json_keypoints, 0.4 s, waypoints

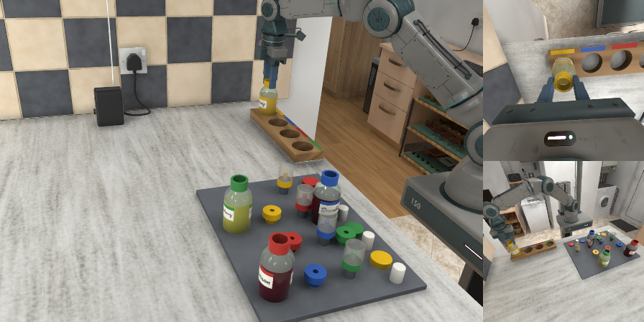R 388 -565 138, -1 -1 -100, -2 100 -1, 36. Camera 961 712 603, -32 -82 -47, -94 33 6
{"arm": {"points": [388.5, -563.7, 257.9, 388.2, -592.4, 138.1, 387.2, -536.9, 137.7]}}

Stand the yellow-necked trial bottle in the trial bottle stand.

{"arm": {"points": [388.5, -563.6, 244.2, 387.9, -574.7, 124.3, 387.6, -554.7, 124.2]}}
